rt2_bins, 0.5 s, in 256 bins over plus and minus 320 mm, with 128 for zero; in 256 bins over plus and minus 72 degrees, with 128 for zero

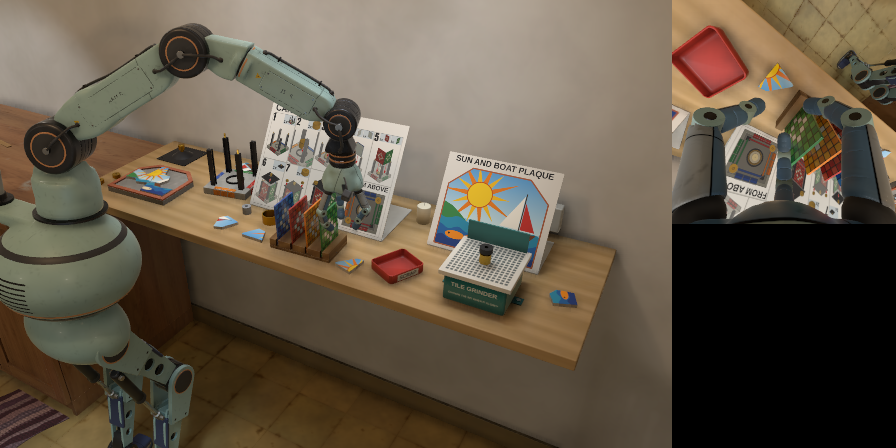R 229 -581 124, 0 1 -100, -5 100 1, 50, tips 0 -33 146, 29 17 146, -28 17 146. Base. Camera -874 -1161 848, 76 41 -51, 47 -88 -2

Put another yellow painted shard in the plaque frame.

0 127 123 96 128 129 126 165 128 128 128 128 128 128 128 128 128 128 128 128
